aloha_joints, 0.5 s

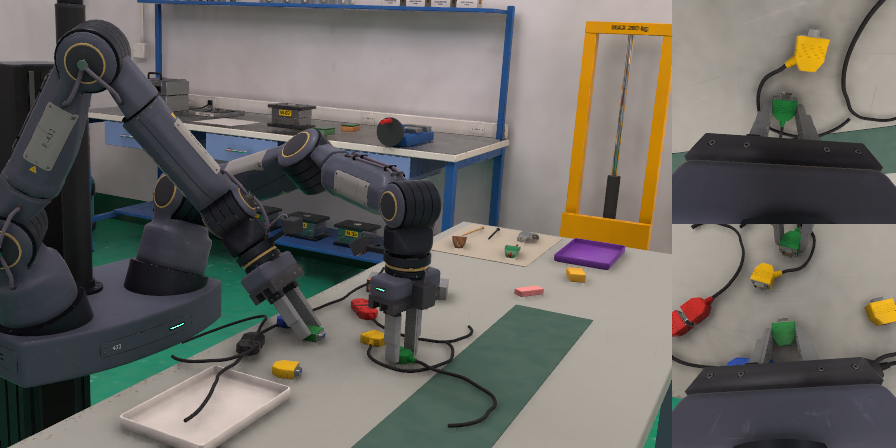R joints -41 41 -8 112 -94 22 102, 499 38 18, 62 16 -77, 26 -96 1, 33. L joints -9 72 27 31 -45 88 -163, 663 58 18, 0 1 -100, 14 99 1, 33. Torso joints 387. Camera 1237 -935 480, -56 79 -23, 81 59 4
[-0.158, 1.257, 0.479, 0.549, -0.790, 1.536, -2.844, 0.30, -0.718, 0.715, -0.135, 1.954, -1.632, 0.387, 1.782, 0.30, 0.387]

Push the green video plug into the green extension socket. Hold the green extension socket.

[-0.214, 1.167, 0.469, 0.440, -0.743, 1.738, -2.743, 0.00, -0.579, 0.537, 0.080, 1.866, -1.094, 0.508, 1.081, 0.00, 0.387]
